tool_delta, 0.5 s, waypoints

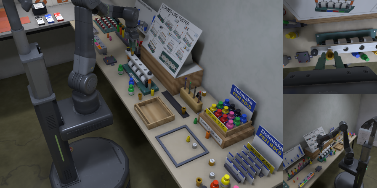R -62 906 1493, 0 100 0, 45 0 -89, 24. Base. Camera 1088, 0 65 76, 100 1 0

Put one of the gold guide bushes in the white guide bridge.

R499500512501500501494 B500500500
